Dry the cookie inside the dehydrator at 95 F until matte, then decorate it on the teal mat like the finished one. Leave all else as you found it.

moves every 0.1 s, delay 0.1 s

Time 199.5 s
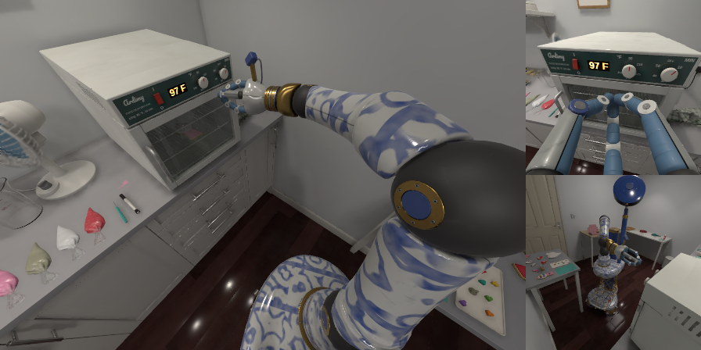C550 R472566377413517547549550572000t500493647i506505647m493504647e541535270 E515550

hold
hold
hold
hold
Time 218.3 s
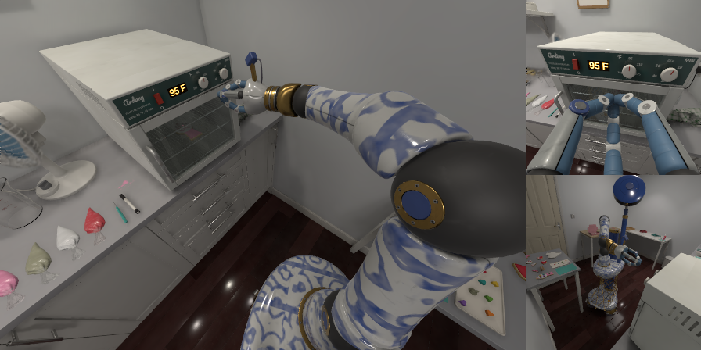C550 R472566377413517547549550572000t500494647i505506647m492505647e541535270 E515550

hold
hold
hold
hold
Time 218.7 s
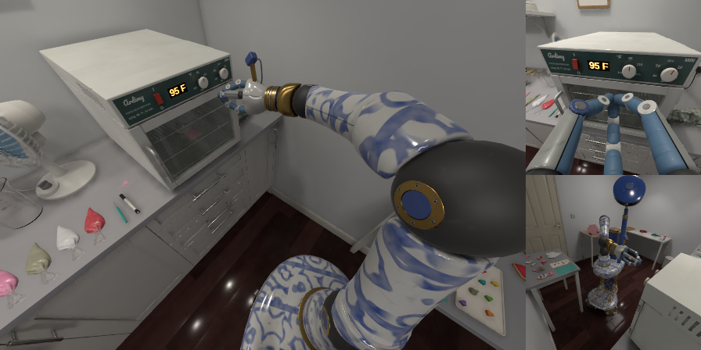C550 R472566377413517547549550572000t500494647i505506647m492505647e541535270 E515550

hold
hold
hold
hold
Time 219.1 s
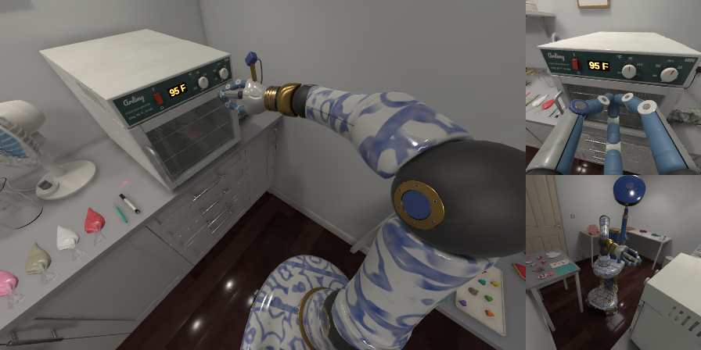C550 R472566377413517547549550572000t500494647i505506647m492505647e541535270 E515550

hold
hold
hold
hold
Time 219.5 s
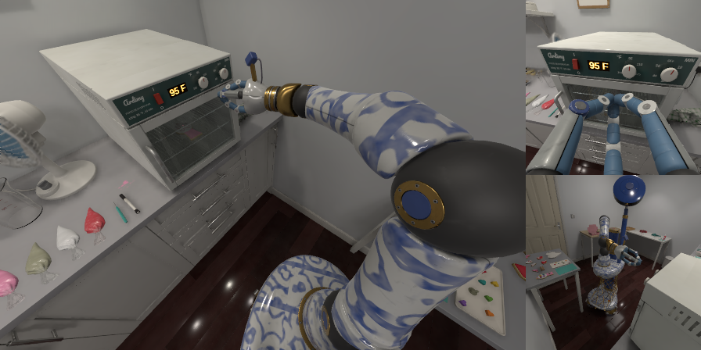C550 R472566377413517547549550572000t500494647i505506647m492505647e541535270 E515550

hold
hold
hold
hold
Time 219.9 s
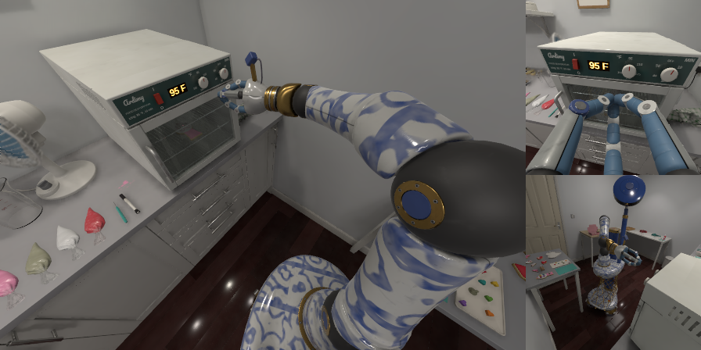C550 R472566377413517547549550572000t500494647i505506647m492505647e541535270 E515550

hold
hold
hold
hold
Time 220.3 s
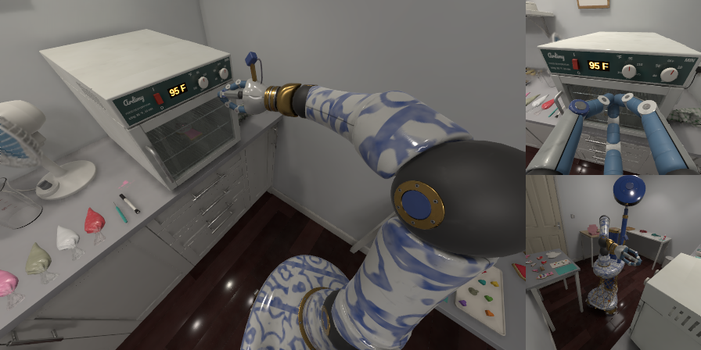C550 R472566377413517547549550572000t500494647i505506647m492505647e541535270 E515550

hold
hold
hold
hold
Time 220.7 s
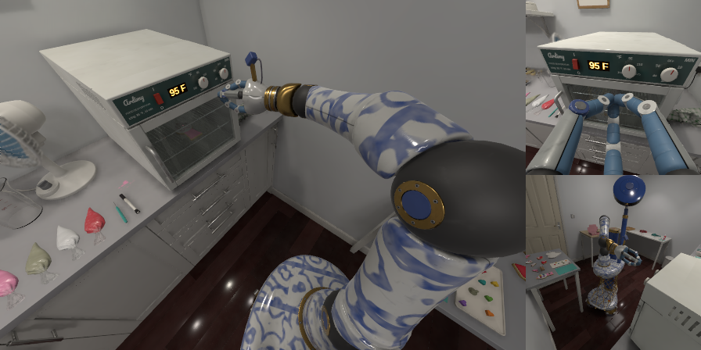C550 R472566377413517547549550572000t500494647i505506647m492505647e541535270 E515550

hold
hold
hold
hold
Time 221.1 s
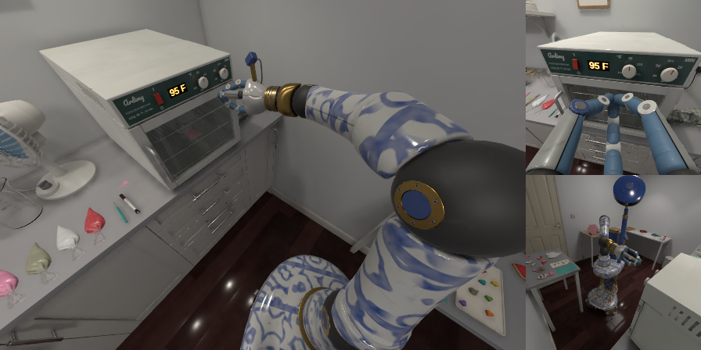C550 R472566377413517547549550572000t500494647i505506647m492505647e541535270 E515550

hold
hold
hold
hold
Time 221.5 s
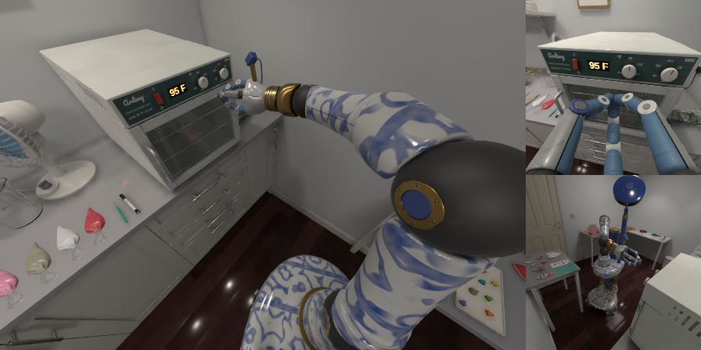C550 R472566377413517547549550572000t500494647i505506647m492505647e541535270 E515550

hold
hold
hold
hold
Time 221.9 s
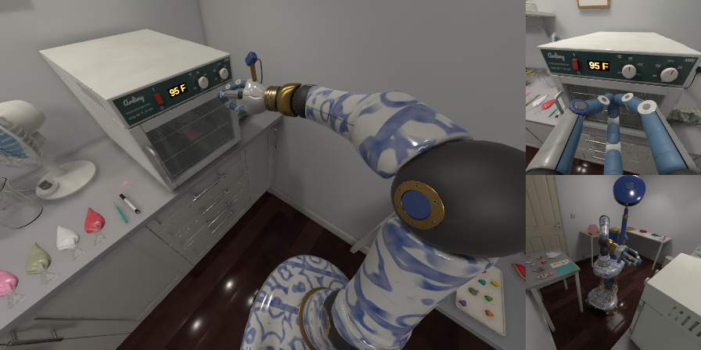C550 R472566377413517547549550572000t500494647i505506647m492505647e541535270 E515550

hold
hold
hold
hold
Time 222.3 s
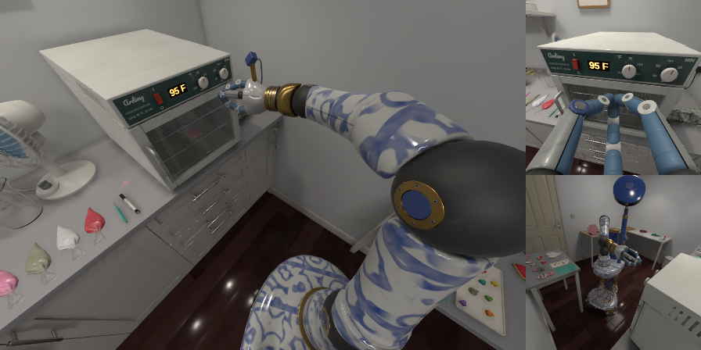C550 R472566377413517547549550572000t500494647i505506647m492505647e541535270 E515550

hold
hold
hold
hold
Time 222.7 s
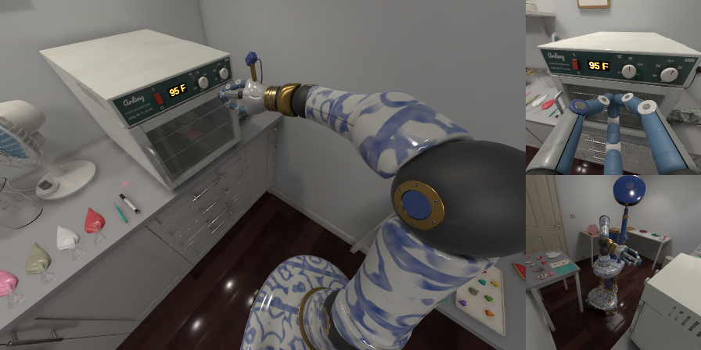C550 R472566377413517547549550572000t500494647i505506647m492505647e541535270 E515550

hold
hold
hold
hold
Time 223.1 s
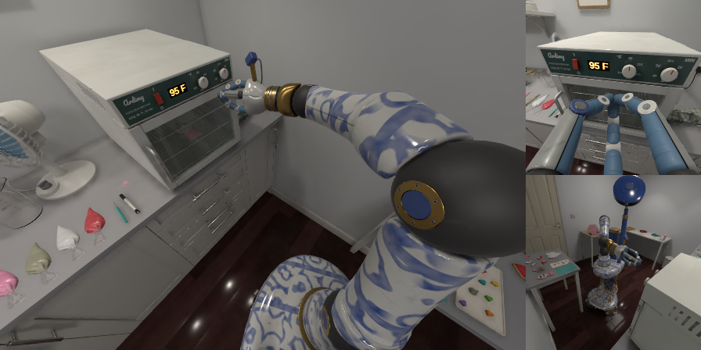C550 R472566377413517547549550572000t500494647i505506647m492505647e541535270 E515550

hold
hold
hold
hold
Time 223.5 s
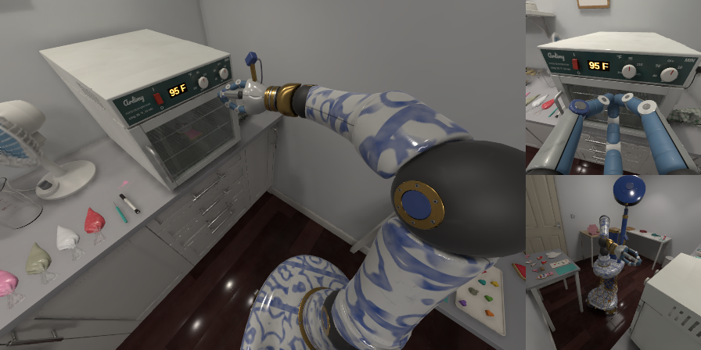C550 R472566377413517547549550572000t500494647i505506647m492505647e541535270 E515550

hold
hold
hold
hold
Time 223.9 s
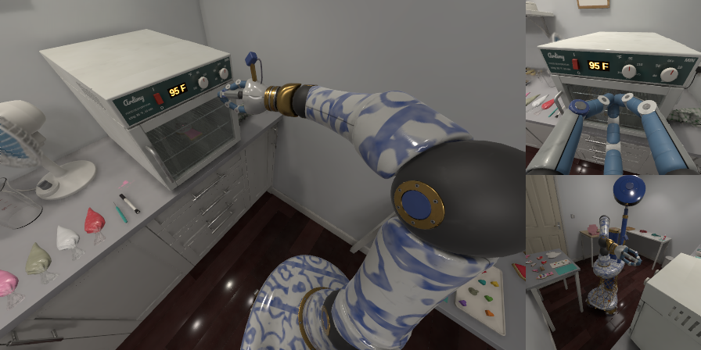C550 R472566377413517547549550572000t500494647i505506647m492505647e541535270 E515550

hold
hold
hold
hold
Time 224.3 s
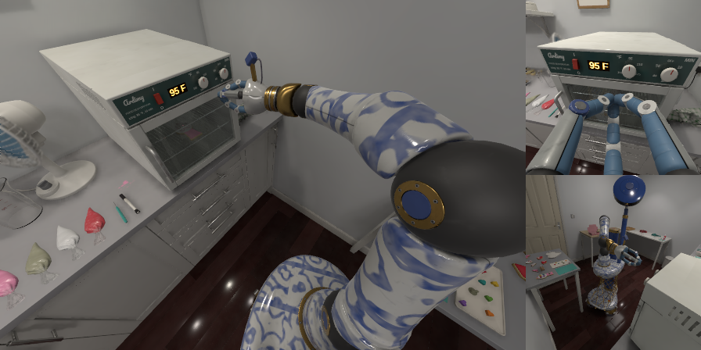C550 R472566377413517547549550572000t500494647i505506647m492505647e541535270 E515550

hold
hold
hold
hold
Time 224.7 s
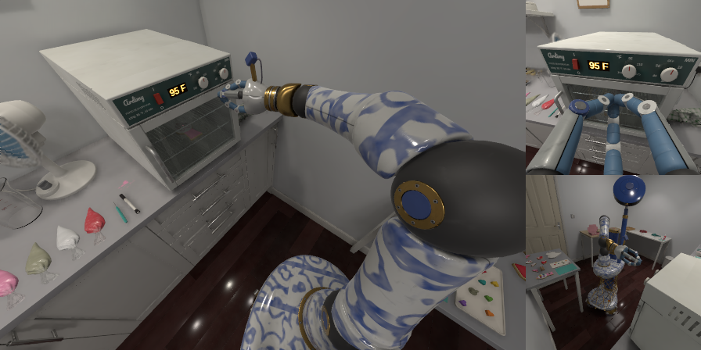C550 R472566377413517547549550572000t500494647i505506647m492505647e541535270 E515550

hold
hold
hold
hold
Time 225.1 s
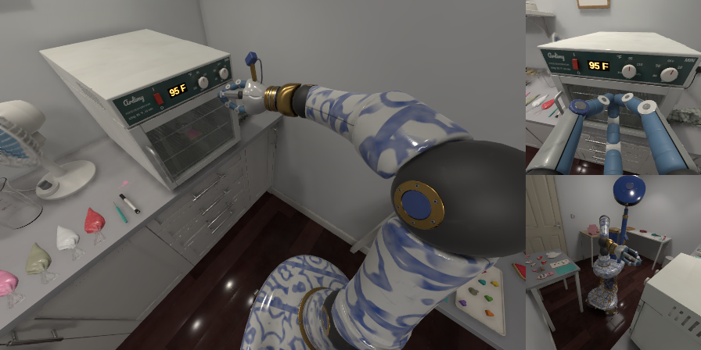C550 R472566377413517547549550572000t500494647i505506647m492505647e541535270 E515550

hold
hold
hold
hold
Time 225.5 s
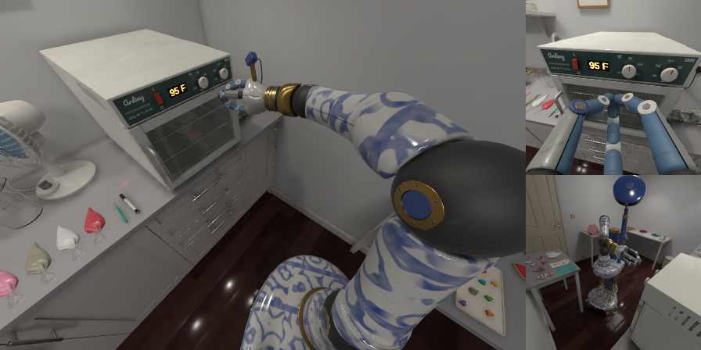C550 R472566377413517547549550572000t500494647i505506647m492505647e541535270 E515550

hold
hold
hold
hold
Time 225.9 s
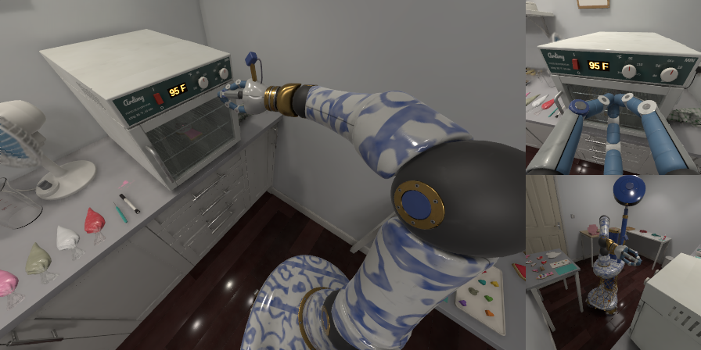C550 R472566377413517547549550572000t500494647i505506647m492505647e541535270 E515550

hold
hold
hold
hold
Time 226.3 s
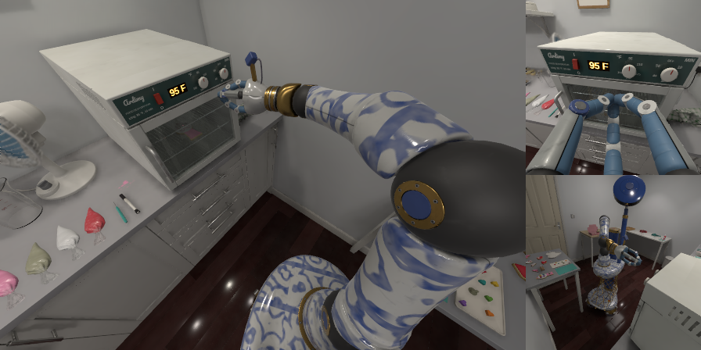C550 R472566377413517547549550572000t500494647i505506647m492505647e542535270 E515550

hold
hold
hold
hold
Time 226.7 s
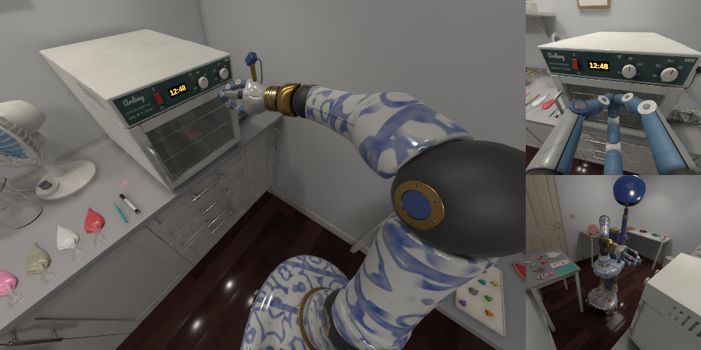C550 R472566377413517547549550572000t500494647i505506647m492505647e541535270 E515550

hold
hold
hold
hold
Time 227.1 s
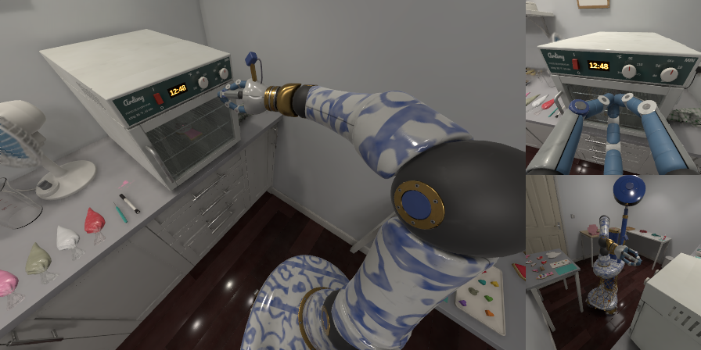C550 R472566377413517547549550572000t500494647i505506647m492505647e541535270 E515550

hold
hold
hold
hold
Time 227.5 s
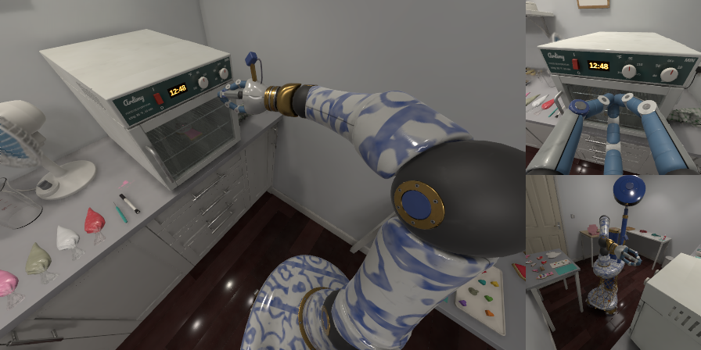C550 R472566377413517547549550572000t500494647i505506647m492505647e541535270 E515550

hold
hold
hold
hold
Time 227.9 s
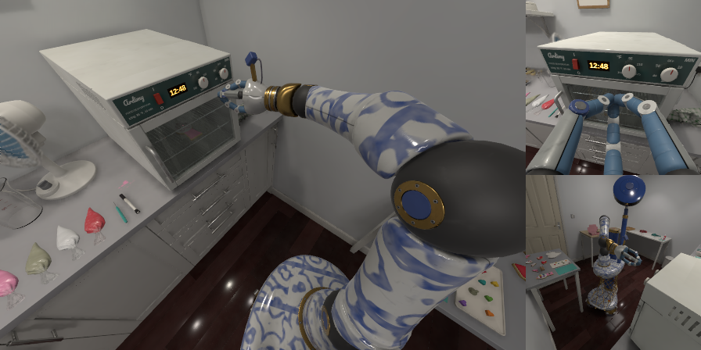C550 R472566377413517547549550572000t500494647i505506647m492505647e541535270 E515550

hold
R488501495501501501500
R474503490503502504500
R460504485504503506500
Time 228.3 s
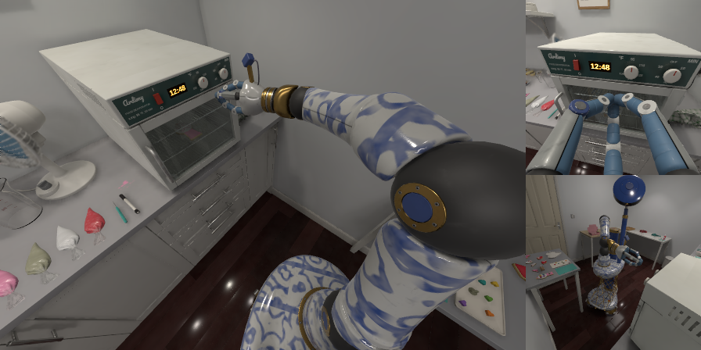C550 R466567376414514549549549572000t500494647i505506647m492505647e541534269 E515550

R452505483504503507500
R450505482504503507500
R451505483504503507500
R457504488503503505500
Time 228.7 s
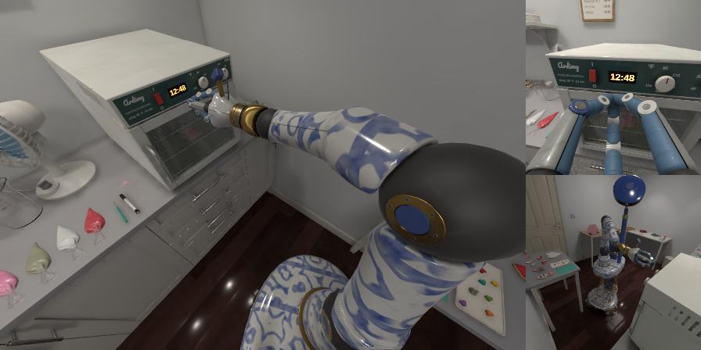C550 R446569369415503552547550573000t500494647i505506647m492505647e537535270 E515550

R464502495501502503500
R472500500500501502500
R478500503
R485501504
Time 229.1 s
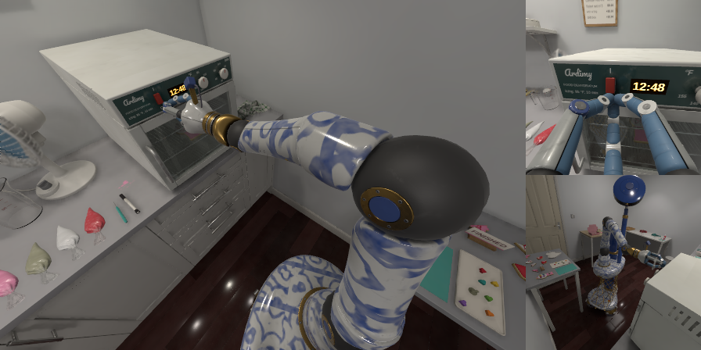C550 R433569368416500554547550573000t500494647i505506647m492505647e532537276 E515550

R491502505
R493501505
R492502506
R494501505t500507496i493494495m510495494
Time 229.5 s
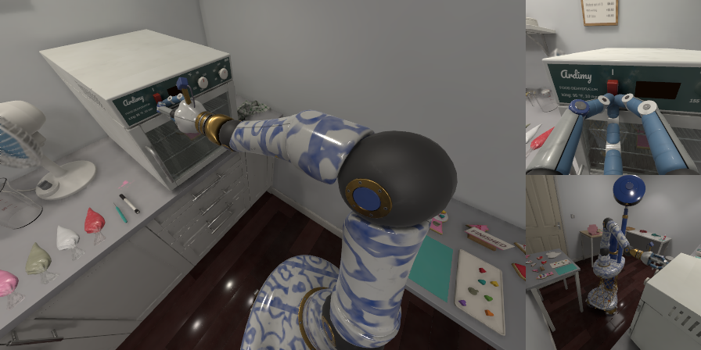C550 R429570370416500554547550573000t500494646i504506646m492505647e530538279 E515550

Rt500515491i483488487m519489487
Rt500522486i475483479m527485479
Ri475483479
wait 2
R504501498t500526482i469479471m532482471
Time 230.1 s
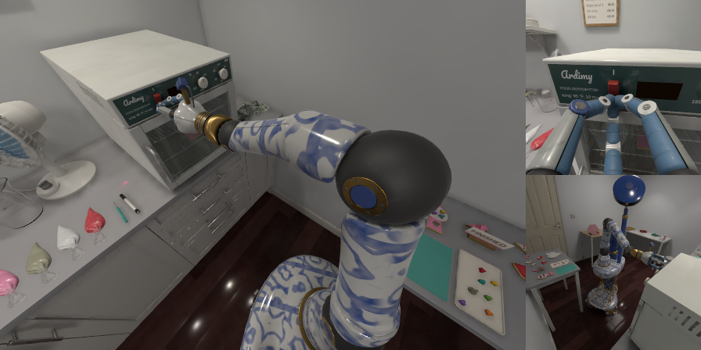C550 R429570370416500554547550573000t500496645i503506645m493504646e530538279 E515550

R512502491m532482470
R516507482497498500500t500515489i479485482m522488481
R515515477492497499500t500492498i503498496m500501495
R504526479487496498500t500479500i521509500m483511500
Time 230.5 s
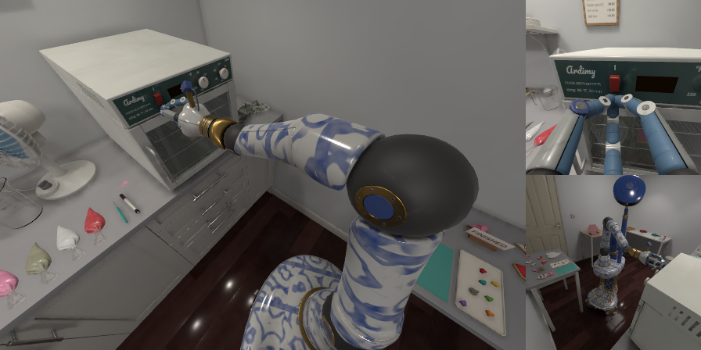C550 R434573364415502553546552572000t500495646i503505646m493503646e533536273 E515550

R495532480484494498500i523511502m481512502
R491535481482494498500t500481502m483511503
R491536481481495497500
R491536480481495496500
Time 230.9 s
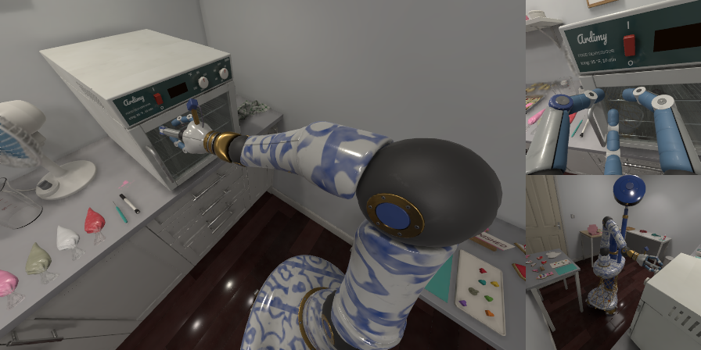C550 R432587355412515545542567561040t500473646i524514647m476514646e533536274 E515550

R491535481482496496500
R490534483483496496500
R488532485484497496500
R484525493489498497500
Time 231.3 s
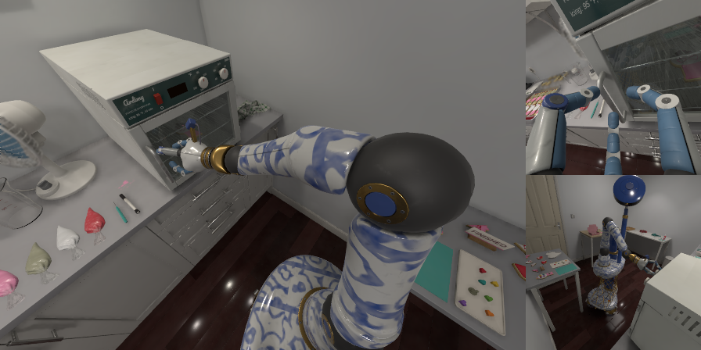C550 R428602347411530534543579544045t500469646i526515647m474515646e532538279 E515550

R481517500494499499500e488509516
R480512505
R480508506
R484506507
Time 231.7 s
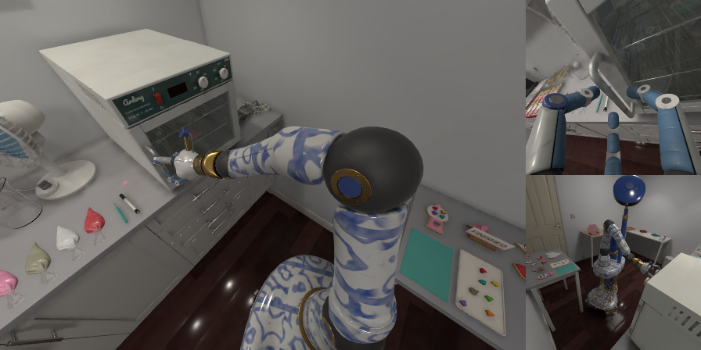C550 R420609347411534530544582538045t500469646i526515647m474515646e527542286 E515550

R488504506
R494502503
hold
R500499500
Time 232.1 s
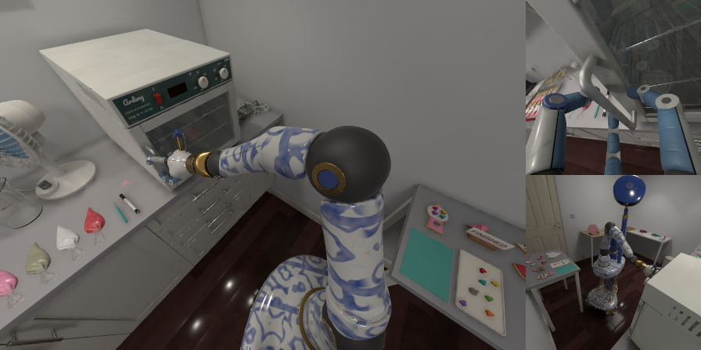C550 R416611349411534530544582538045t500469646i526515647m474515646e525544288 E515550

Rt500502500i497498500m502499500
Rt500505500i495497500m504498500
hold
Rt500504500i495497500m504498500
